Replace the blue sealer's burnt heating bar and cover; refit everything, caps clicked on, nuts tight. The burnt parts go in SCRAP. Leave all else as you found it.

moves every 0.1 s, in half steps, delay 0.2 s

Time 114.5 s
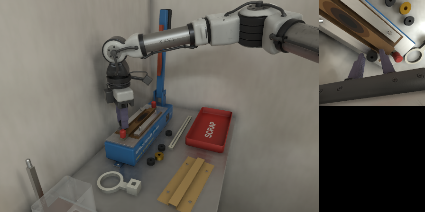C525 R471586397500600500533499405035e559509389

R500500500500418500500
R500500500500392500500
R500500500500386500500
R500500500500386500500
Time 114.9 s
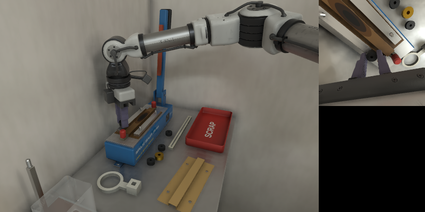C525 R471586397500600499568499427024e560511389

R501500502500386500500
R500500503500386500500
R498500501500392500510
R498500501500424500500
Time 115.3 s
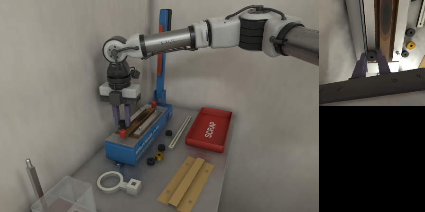C525 R471586397500600499600500497024e560513390

hold
R500502500500530500500
R500500500500582500500
R500500500500608500500
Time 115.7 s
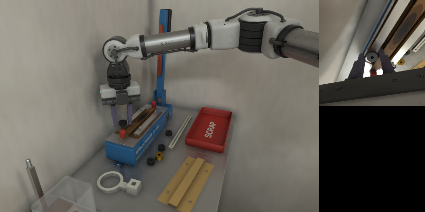C525 R471586397500600499597500523034e560514390

R500500500500614500500
R500500500500614500500
R500500500500614500500
R500500500500614500500
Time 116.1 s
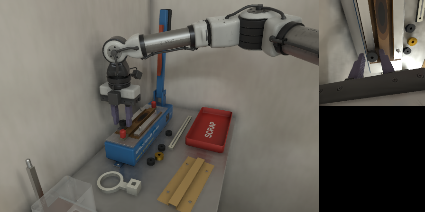C525 R471586397500600499586500449034e560511390

R500500500500608500480e499494498
R500498500500576500500
R500500500
R500500500500470500500
